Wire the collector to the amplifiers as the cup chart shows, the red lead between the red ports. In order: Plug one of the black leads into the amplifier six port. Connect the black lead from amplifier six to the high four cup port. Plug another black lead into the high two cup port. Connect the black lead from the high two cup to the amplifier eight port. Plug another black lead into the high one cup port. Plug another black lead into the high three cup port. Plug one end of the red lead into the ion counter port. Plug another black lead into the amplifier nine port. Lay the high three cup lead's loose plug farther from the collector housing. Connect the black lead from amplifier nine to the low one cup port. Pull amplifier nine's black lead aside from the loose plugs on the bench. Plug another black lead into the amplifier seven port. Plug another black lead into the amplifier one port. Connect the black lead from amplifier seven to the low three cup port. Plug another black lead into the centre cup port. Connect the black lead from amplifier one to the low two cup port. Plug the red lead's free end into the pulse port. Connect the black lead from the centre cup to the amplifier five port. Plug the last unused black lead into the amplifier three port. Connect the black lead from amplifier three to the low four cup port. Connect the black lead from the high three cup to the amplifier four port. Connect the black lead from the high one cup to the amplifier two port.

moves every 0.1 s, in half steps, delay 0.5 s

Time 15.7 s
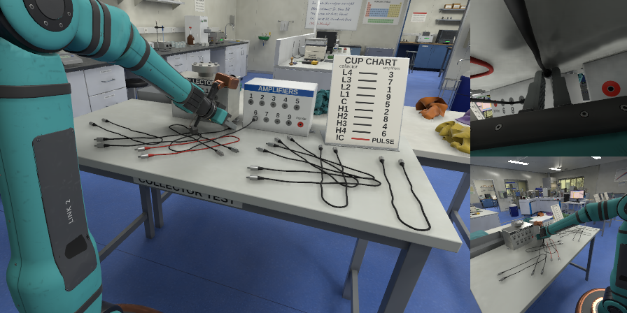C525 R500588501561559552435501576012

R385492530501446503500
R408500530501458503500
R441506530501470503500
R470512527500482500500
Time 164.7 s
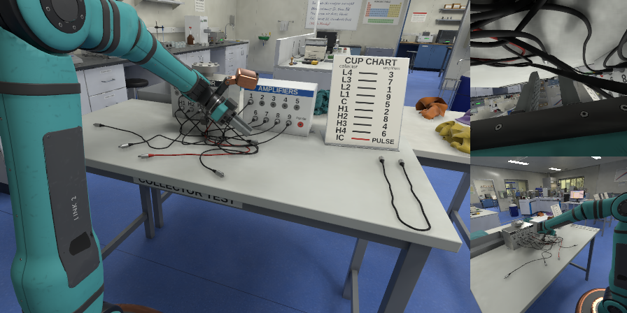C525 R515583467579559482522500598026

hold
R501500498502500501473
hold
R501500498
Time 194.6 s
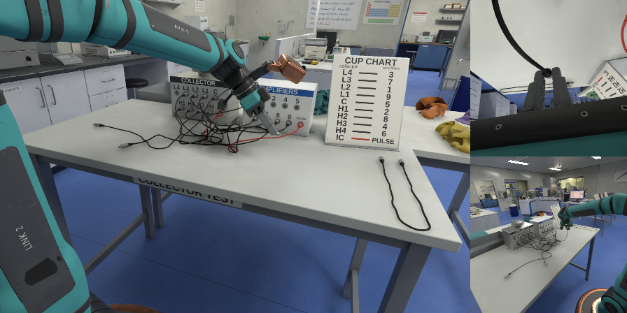C525 R529568437562579496505501600012

R536486572510438487500
R533488566511444490500
R529490561510448492500
R527492560511452493500
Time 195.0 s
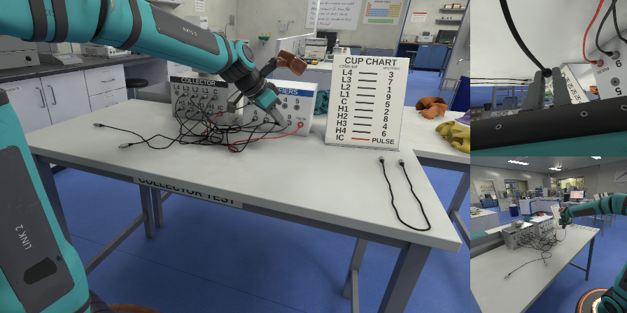C525 R537567450563574523465501594012

R527492560510454494500
R527494565510454494500
R529496568510450494500
R527498569512454495500
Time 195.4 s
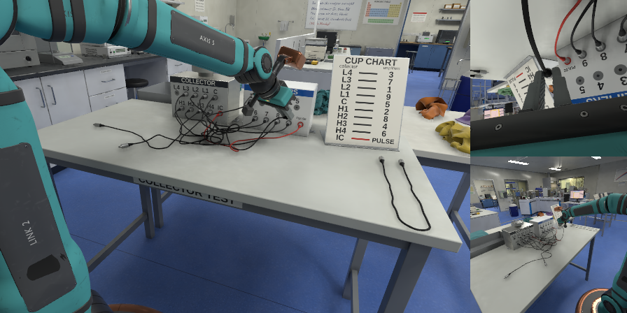C525 R543565463554569548433501575012

R522502557511466497500
R514502539508480498500
R505500519
hold
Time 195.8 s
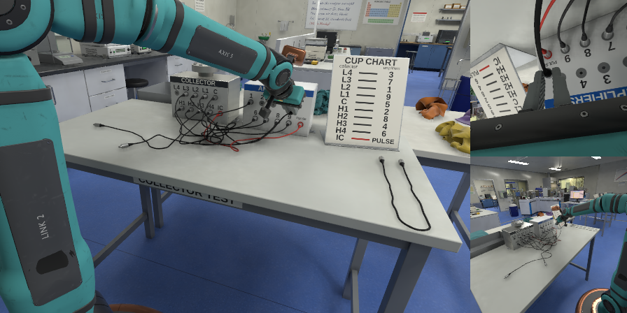C525 R548564474541564565415500553012

hold
hold
hold
hold
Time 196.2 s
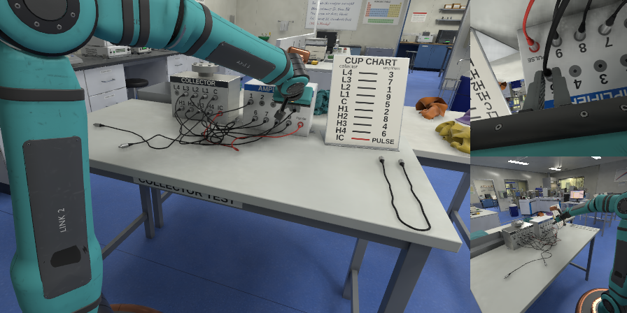C525 R552565483528560575407500536012

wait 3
R499496506500498500500
R502496513
R505496519501496498500
R506498522
R506496522
R505496519503500499500
R503496518
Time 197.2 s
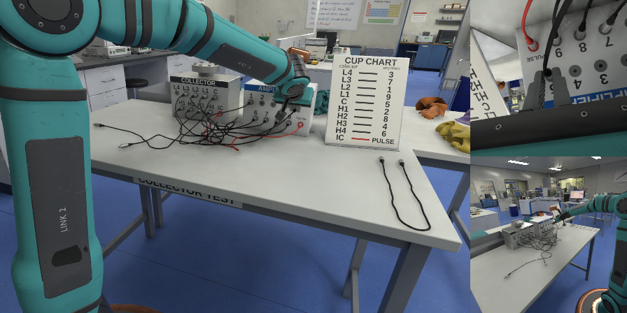C525 R552565484528560575406500535012

R504496516
hold
hold
R498496503500500500500
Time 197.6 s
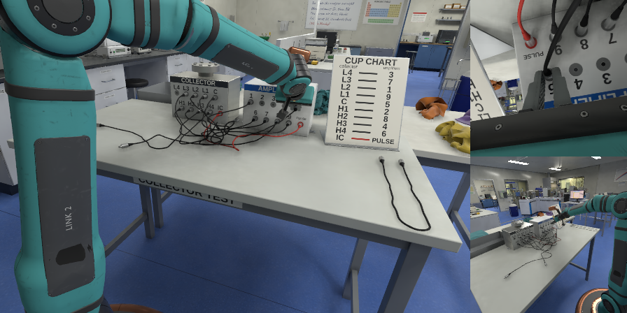C525 R554565487527559576406500533012

R497498501
R496498500
hold
R496498500500500500500
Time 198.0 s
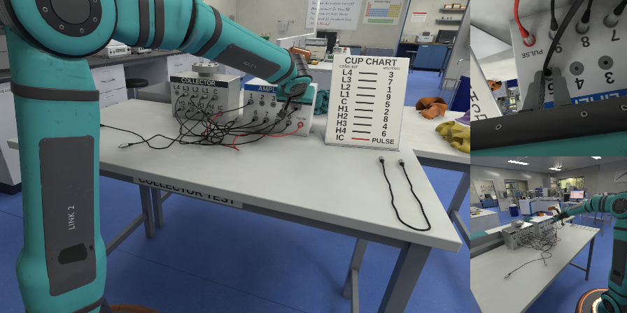C525 R554565489527559576406500533012

hold
hold
R496496502501500498500
R498496503503502499500
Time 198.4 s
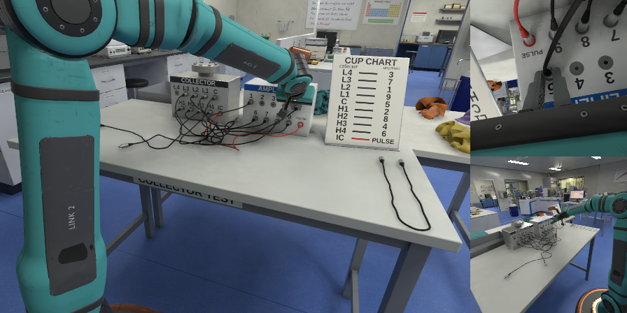C525 R554565489527560576406500534012

R499496506
R500496507
hold
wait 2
R497496501501500498500
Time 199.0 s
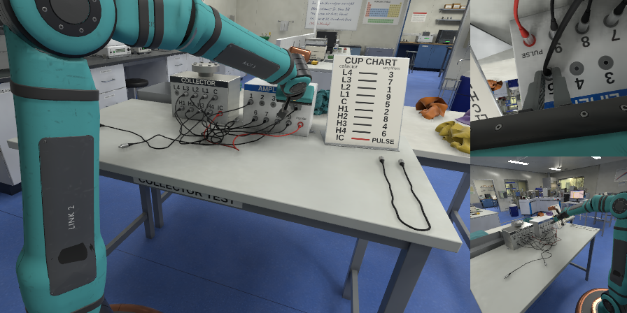C525 R554565489528559576406500534012

R496498495
hold
R496498495500500500500
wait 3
R495496497497500501510
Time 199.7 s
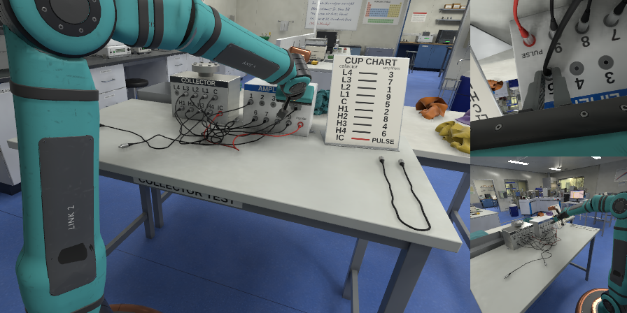C525 R554565489528559576406500535012

hold
hold
hold
R498490492
R495478481503500499500
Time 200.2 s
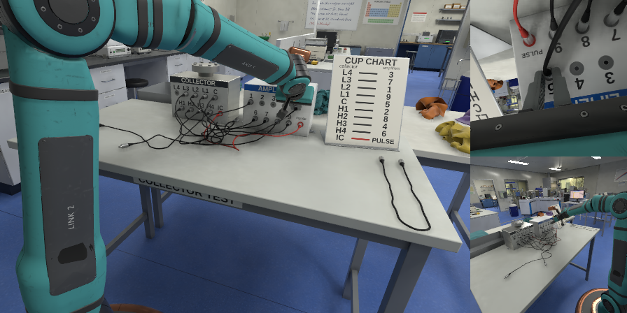C525 R554565489528559576406500535012

R499464462
R511456442
R533462424500498500504
R556474412
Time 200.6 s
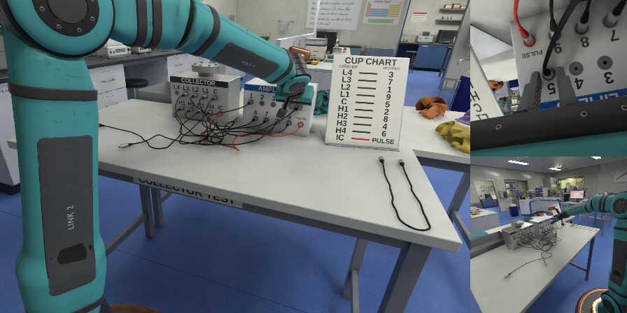C525 R554565488528560575406500535022

R575490407
R588506410
R593516413
R594522416
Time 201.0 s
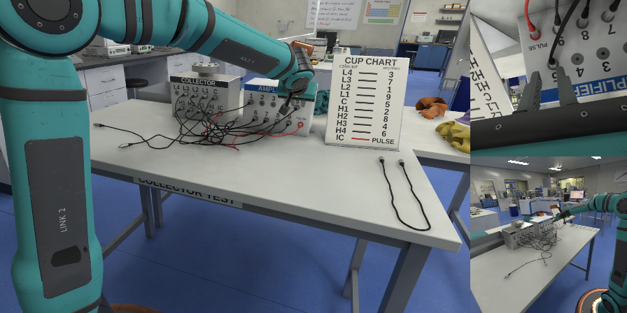C525 R555559481528559576406500535022

R594526416
R594532419
R594534419500498500500
R595536421
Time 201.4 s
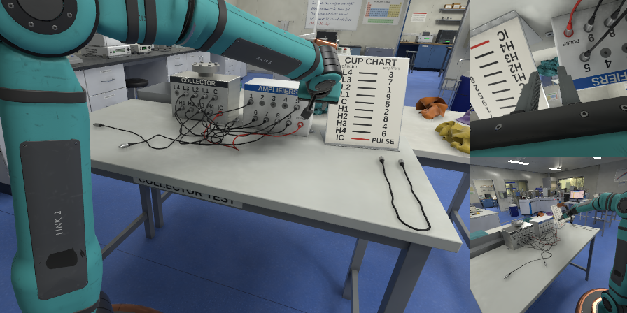C525 R568558466527559576406500534026

R594538423
R593544425
R584548436
R568546452
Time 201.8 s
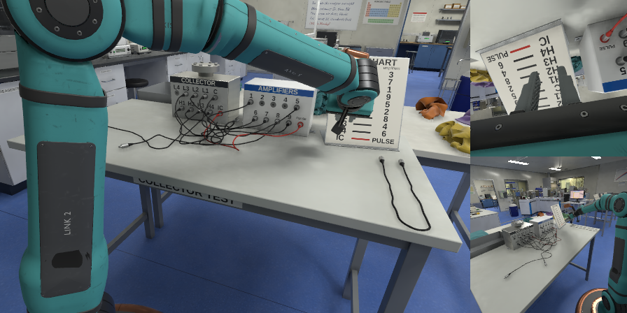C525 R585563451527559576406500534026

R547542472
R524532486
R510520494
hold
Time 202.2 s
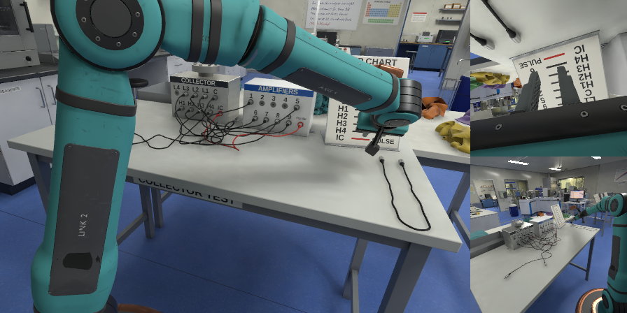C525 R601571438526559577405499532026

hold
hold
hold
R504510516
